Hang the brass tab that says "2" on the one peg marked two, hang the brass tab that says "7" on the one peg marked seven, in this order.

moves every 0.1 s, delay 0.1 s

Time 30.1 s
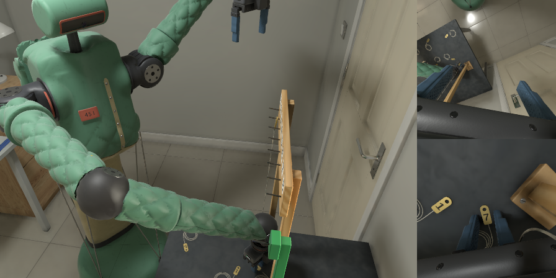C536 R543753405500600500577500564026e439628377 L534579491500600500575500566110e516542616

R499499500500500500474
hold
hold
hold
hold
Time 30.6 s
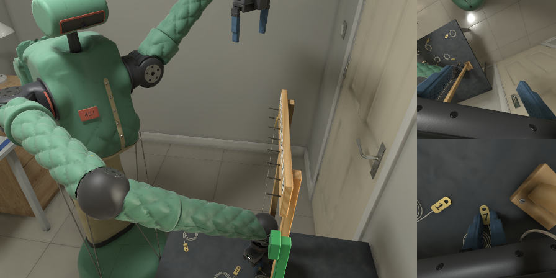C536 R543753405500600500577500564013e440628377 L534579491500600500575500566110e516542615

hold
hold
hold
hold
R495492497
R492485494
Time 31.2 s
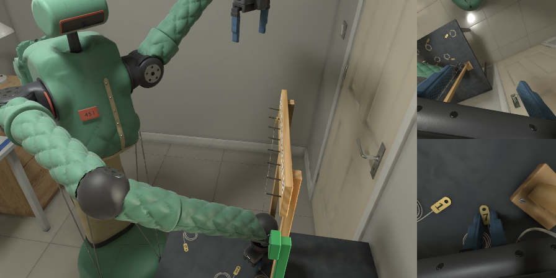C536 R543753405500600500577500564013e440628377 L534579491500600500575500566110e516542615

R489476489e493486494
R486470486e489483491
R483461480
R481456477500501500500
R481454474501504499500
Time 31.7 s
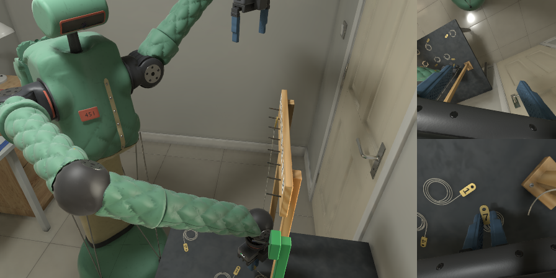C536 R536738397500600500577500564013e432617371 L534579491500600500575500566110e516543616

R482455475502508497500e473477483
R486462480504512495500
R489468485505516493500
R491474489506516491500
R493474489506516490500
